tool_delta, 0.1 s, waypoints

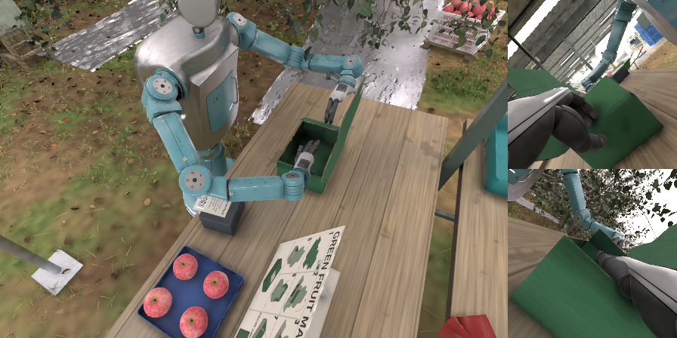R 143 776 618, 21 89 40, 41 -45 79, 28, tips 50 106 74, 27 144 97, 4 153 102. L 252 702 801, -22 88 -42, 41 48 78, 32, tips 15 -24 124, 21 -72 125, 4 -70 125. Base. Camera 810, -5 78 63, 100 6 0

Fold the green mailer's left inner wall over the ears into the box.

R502493511496501500499t500500500i500500500m500499500 L499501510491501500499t501498500i500499501m500501500 B500500500
